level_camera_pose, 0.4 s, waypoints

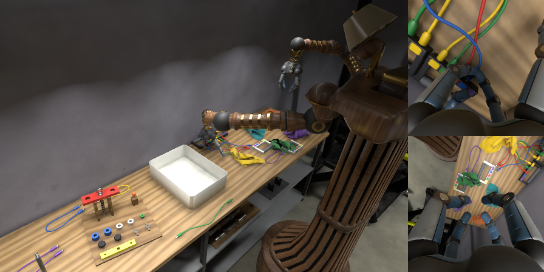R 582 683 1677, 0 100 0, -41 0 91, 44, tips 0 -32 178, 31 0 179, 0 31 178, -32 0 179. L 92 1149 1631, 7 99 8, 70 0 -72, 163, tips 0 148 155, 9 0 176, 0 -34 132, -6 2 176. Base. Camera 1170, 3 54 84, 100 -5 0
R645671669500600500459500591044t500500500i500500500m500500500r500500500 L523787658507599508570500428163t500500500i500500500m500500500r500500500 B500500500

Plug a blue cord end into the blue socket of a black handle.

L524788658507599508570501428163i486497491r516498489
